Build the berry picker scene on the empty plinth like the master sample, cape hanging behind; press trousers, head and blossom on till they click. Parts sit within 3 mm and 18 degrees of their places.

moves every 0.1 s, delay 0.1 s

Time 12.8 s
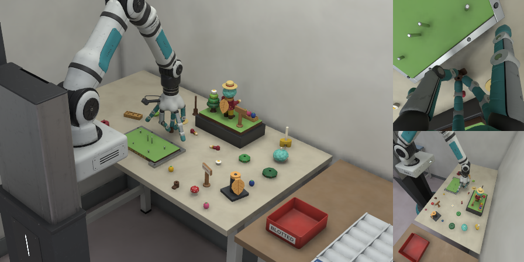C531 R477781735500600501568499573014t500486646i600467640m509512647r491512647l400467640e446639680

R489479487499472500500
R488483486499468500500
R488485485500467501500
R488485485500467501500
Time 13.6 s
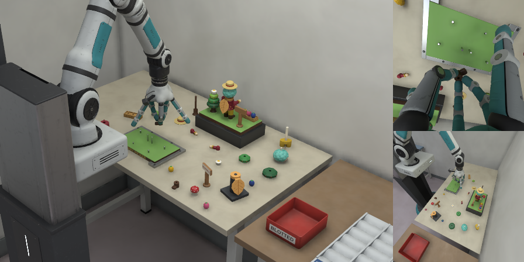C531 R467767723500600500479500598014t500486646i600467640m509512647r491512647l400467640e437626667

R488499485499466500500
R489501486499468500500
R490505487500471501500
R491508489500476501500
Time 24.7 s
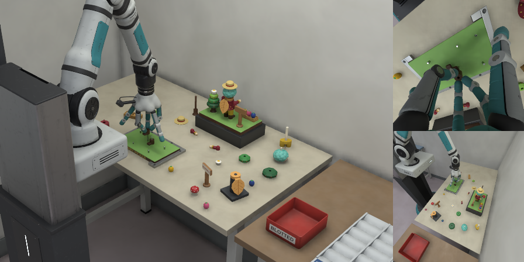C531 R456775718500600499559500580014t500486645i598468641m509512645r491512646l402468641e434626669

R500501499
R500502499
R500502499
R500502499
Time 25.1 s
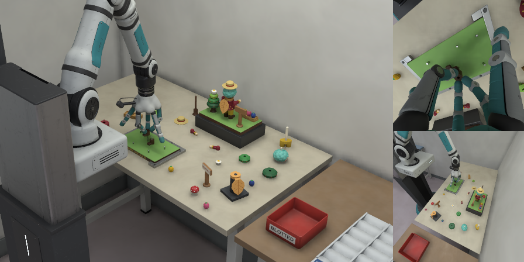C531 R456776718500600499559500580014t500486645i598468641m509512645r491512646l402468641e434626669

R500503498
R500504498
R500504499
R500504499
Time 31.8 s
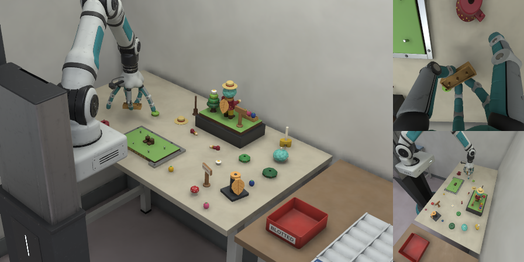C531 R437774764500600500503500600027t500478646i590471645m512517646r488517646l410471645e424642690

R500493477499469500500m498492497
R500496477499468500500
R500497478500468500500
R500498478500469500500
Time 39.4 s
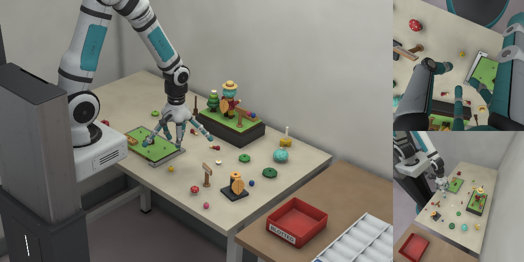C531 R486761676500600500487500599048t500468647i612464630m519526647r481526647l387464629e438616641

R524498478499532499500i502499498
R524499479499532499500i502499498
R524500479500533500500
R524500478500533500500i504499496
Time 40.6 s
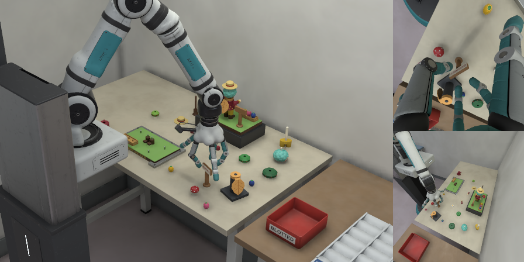C531 R511768654499600500587501550048t500468647i610464632m519526647r481526647l387464629e456622636

hold
hold
hold
R499508500t500503500i503499497m498497500r502497500
R499517500501500499500t500505500m497496500r503496500
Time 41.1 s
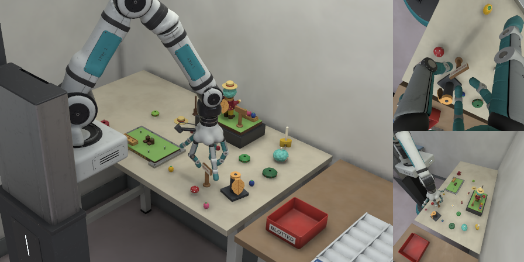C531 R511768655500600500587500550048t500468647i610464632m519526647r481526647l387464629e455622636

R499522500t500505500m497496500r503496500
R499522499t500505500m497496500r503496500
R500518499t500505500m497496500r503496500
R500513499t500505500m497496500r503496500
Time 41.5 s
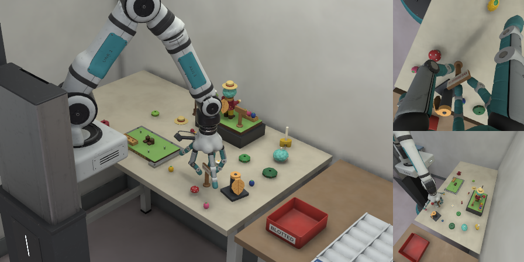C531 R511777655500600500587500550038t500474647i610464632m516522647r484522647l387464629e462627638

R499506499t500505500m497496500r503495500
Rt500505500m497496500r503495500
Rt500505500m496496500r503495500
Rt500505500m496496500r504495500
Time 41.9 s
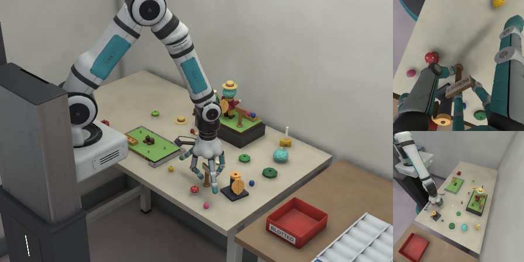C531 R511781655500600500587499550025t500480647i610464632m513517647r488517647l387464629e464629639

Rt500505500m496495500r504495500
Rt500505500m497495500r504495500
Rt500505500m497495499r503496499
Rt500503498m498497498r502497498
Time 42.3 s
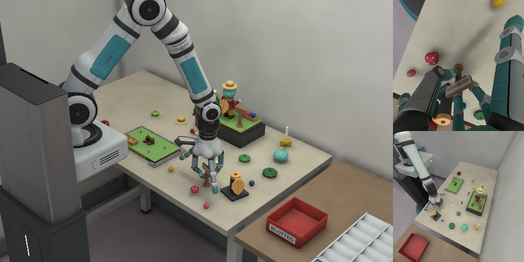C531 R511781655500600500587499550013t500486647i610464632m509512647r492511648l387464629e464629639

Rt500505496i500500499m497496496r503495496l503501503
Rt500508494i497501503m495494495r505493495l506501505
Ri494502505
Ri494502505m496495497l506502505
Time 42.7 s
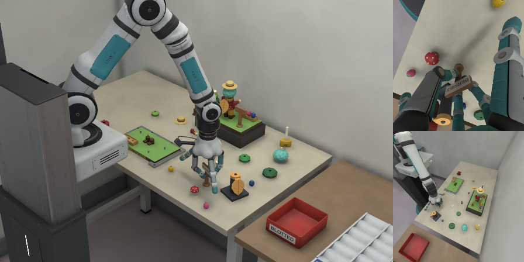C531 R511781655500600500587499550010t500487646i608465634m508511646r492510646l390464631e464629639

Rt500508496i495502504l506502505
Ri496502503l506502505
R500498500i497501502l506502504
R500490500m496494496l506502504
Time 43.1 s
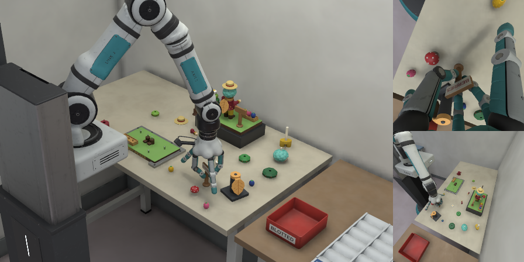C531 R511781655500600500587499550010t500487646i602467639m508511646r493510647l397466637e464629639

R498482501t500509495i497501502r505493495l506502504
R490477509500499500500i497501502l507502504
R482477520500497500500i497501502
R476480530500496500500
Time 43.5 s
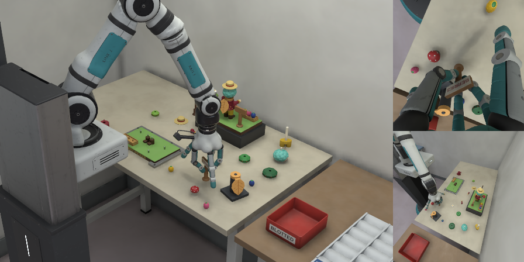C531 R510774657501600501586499550009t500487646i598468641m508511646r493510646l404469642e459625639

R471484536500496500500l503501501
R469486538500496501500
R469487538500496501500l503501501
R469488538500496500500
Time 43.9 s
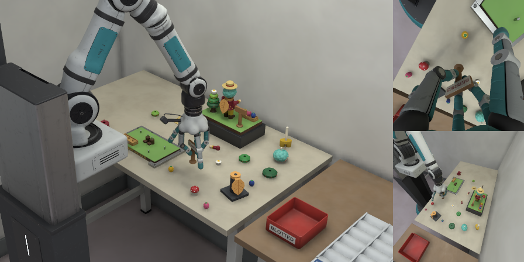C531 R497767672501600500583500556009t500487646i597468642m508511646r493510646l409470644e448620643

R469489538501496500500
R469490538501496501500
R469490538500496501500
R469491538500496501500
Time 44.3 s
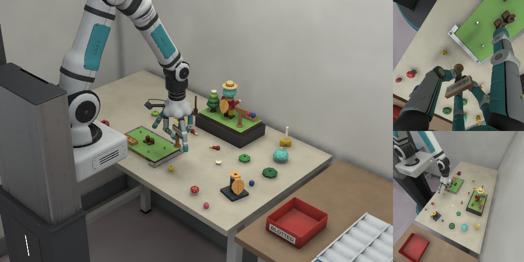C531 R483762689501600500579500561009t500487646i597468642m508511646r493510646l411471645e439618647

R469492538501496501500
R469494539501496501500
R469496539501496500500
R469500538501496500500
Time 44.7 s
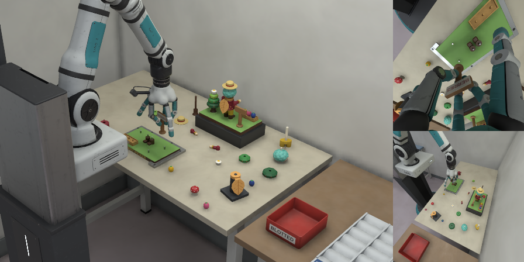C531 R469759707500600499576500565009t500487646i597468642m508511646r493510646l411471645e433618653

R469503538501496501500
R470508537500496501500
R472513534500496501500
R478518527501497501500
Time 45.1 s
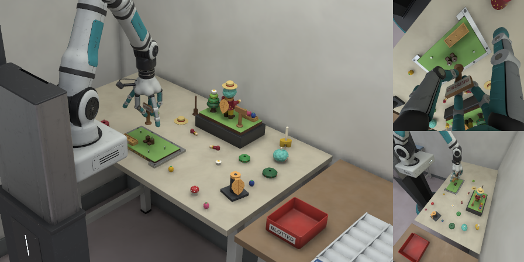C531 R455760724501600499571500570009t500487646i597468642m508511646r493510646l411471645e429621662

R485522519501498500500
R492520509
R498516502
R500508499
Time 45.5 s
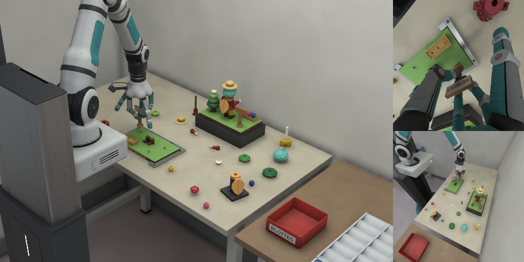C531 R448770733501600499569500572009t500487646i597468642m508511646r493510646l411471645e428627673

hold
hold
hold
hold
R501500498500499500500
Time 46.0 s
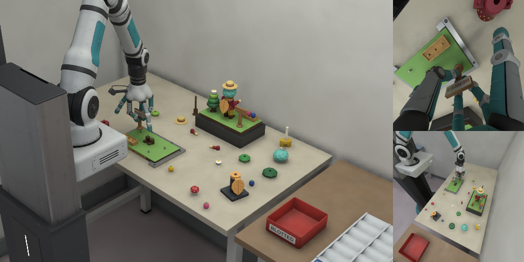C531 R448772733500600499569500572009t500487646i597468642m508511646r493510646l411471645e429628674

R502500497500498500500
R502500497
R501502498
R500503499
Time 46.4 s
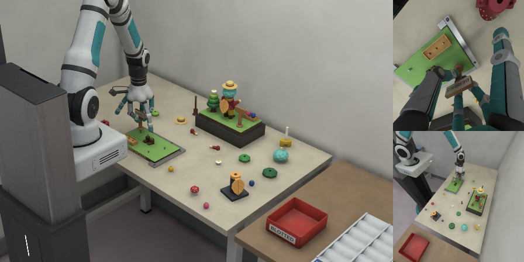C531 R448772733500600499568500574009t500487646i597468642m508511646r493510646l411471645e429628674

R500502499
R500502499
hold
R500501499
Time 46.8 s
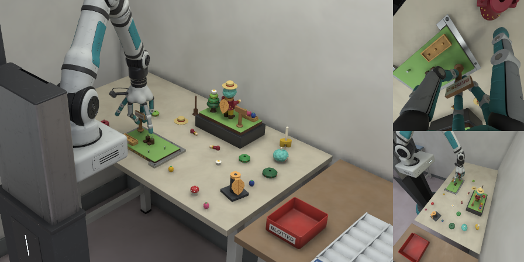C531 R448774733500600499568500574009t500487646i597468642m508511646r493510646l411471645e430629675

R500501499
R500502499
R500503499
R500504499
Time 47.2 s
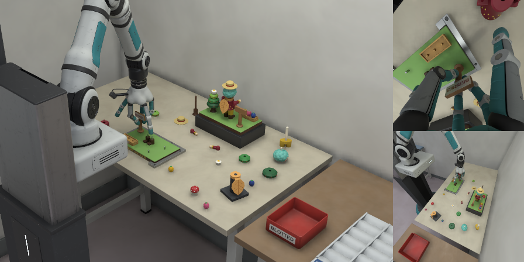C531 R448775733500600499568500574009t500487646i597468642m508510646r493510646l411471645e430630676

R500503498
R500502498
hold
Ri499500500m495495497
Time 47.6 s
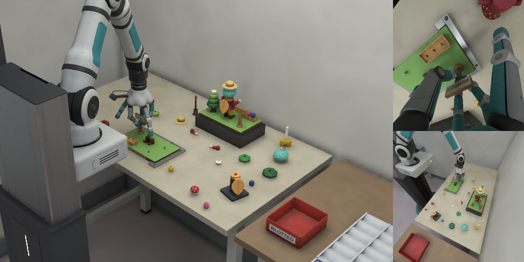C531 R448777733500600499568500574009t500487646i597468642m508510646r493510646l411471645e430631677

hold
Ri499500501
Rt500505497m498497498r503497498
R500500499t500499500i500501500m500500499r501500500
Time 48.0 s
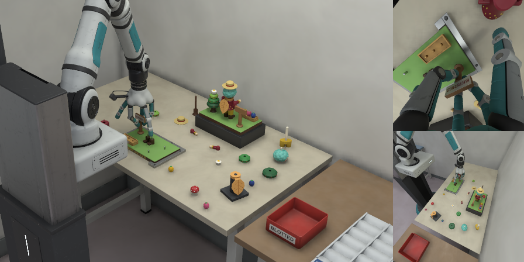C531 R448777733500600499568500574010t500488646i597468642m507511646r493510646l411471645e430631677

Ri499500500m501500500r500501500
Rt500499500i503499498m501501500
Ri503499498r499501500
Rt500499500i505498497m501501500
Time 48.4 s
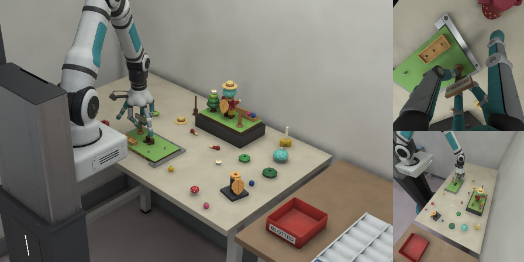C531 R448777733500600499568500574013t500486646i594469644m509512646r492511647l411471645e430631677

R500494499t500495500i504499497m503504500r497504500l498500499
R500485499t500491500i507498495m505507500r495507500l489496494
R500473498t500489500i513496490m506509500r493509500l484495491
R500461498t500488500i512496491m507510500r492510500l487496492
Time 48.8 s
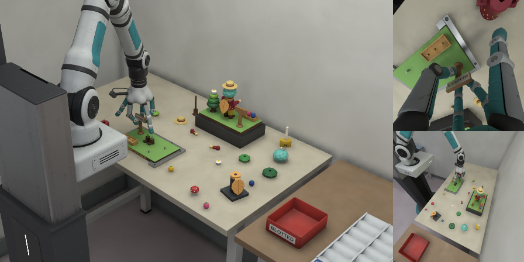C531 R448773733500600499568500574025t500479646i597469642m512516646r489516646l404469642e430629675

R506460489t500489500m507510500r492510500l488496491
R515469473500499501500t500490500m507509500r493510500l491497493
R523481460i504499497l493498494
R526491453500500500500i504499497
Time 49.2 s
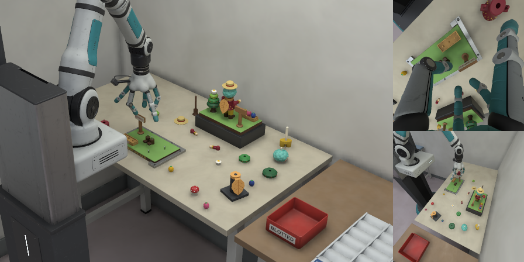C531 R453758726500600500567500574052t500465646i607465635m520527646r480527646l389464631e428621663

R526499451i504499496
R526504451i504499496l497499497
R527506451
R527507451i506498494
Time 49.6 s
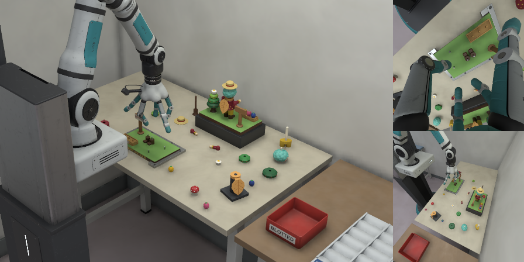C531 R465758704500600500567500574057t500464646i608465633m522529646r478530646l389464631e430616651

R527508451i504498496
R527508451
R527509452i504499496
R527510452
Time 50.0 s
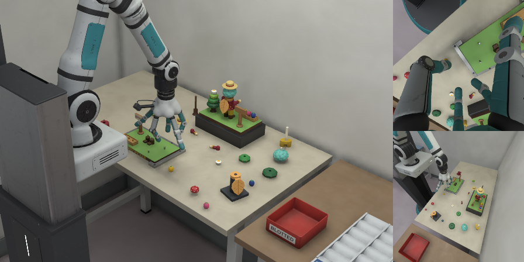C531 R477762683499600500567500574057t500464646i610464632m522530646r478530646l388464630e434615644

R527512452500500500500
R527513452
R527513452
R526514453
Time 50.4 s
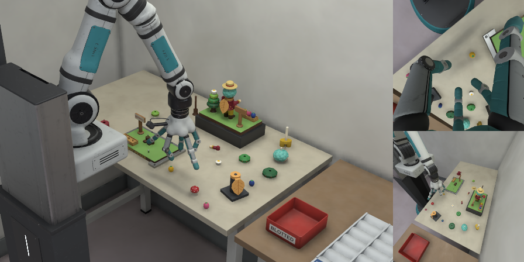C531 R489767662499600501567500574057t500464646i610465632m522530646r478530646l388464630e442617639

R525515455499499499500
R523516460
R517518471
R509520484
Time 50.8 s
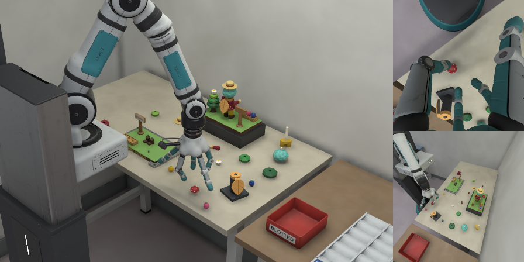C531 R499774644499600501566500575057t500464646i610465632m522530646r478530646l388464630e453620633

R503516494
R501507499
hold
hold
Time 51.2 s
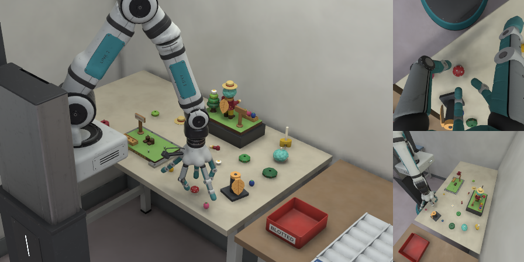C531 R501780641499600500567500575057t500464646i610465632m522530646r478530646l388464630e460624632

R499507499500501499500t500501500i503499497r501499500l499499499
R499515499t500504500m498497500r503496500
R499515500t500508500m495494500r505493500
R500511500t500510500m494492500r506492500l499500499
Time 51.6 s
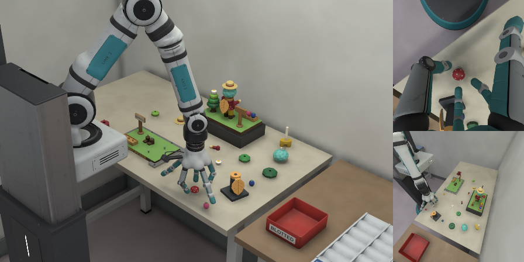C531 R501784641500600500567500574053t500466646i610465632m521528646r480528646l388463630e463626633

R499506500t500511500m493491500r507491500
Rt500511500m493491500r507491500
Rt500501500m500499500r501499500
Rt500504498i502499498m498497498r503496498l500500499
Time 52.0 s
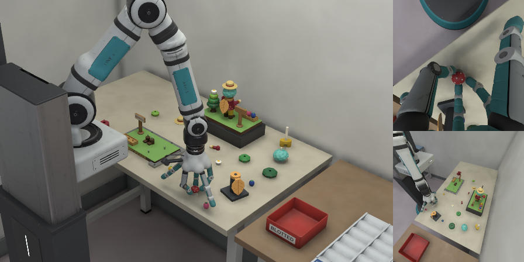C531 R501786642500600500567500574028t500479647i610465632m513519647r487518647l389464631e466628634

Rt500507496i498500501m497495497r504494496l503501503
Rt500509496i495501504m495494497r505493496l506502505
Ri494502505l506502505
Ri496501503m496495498l506502505
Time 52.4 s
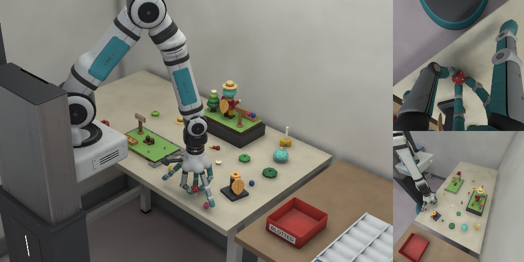C531 R501786642500600500567500574026t500480645i604466637m513518645r488517646l394465635e465628634

Ri497501502l506502504
Rm496494497r505493497l504501503
hold
Rt500508497
